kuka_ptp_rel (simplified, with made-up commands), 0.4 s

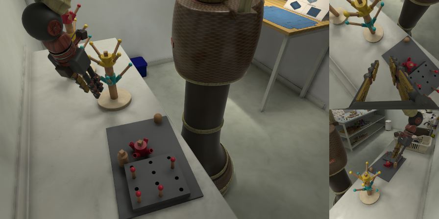R joints -39 53 14 72 -11 61 -17, 538 352 259, -16 -35 -92, -89 45 -2, 35. Torso joints 538. Base. Camera 385 1003 697, -11 -75 -65, -99 15 -1

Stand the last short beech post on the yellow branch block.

PTP_REL {A1 -5.40, A2 -1.76, A3 5.71, A4 4.32, A5 5.59, A6 -21.21, A7 16.69}
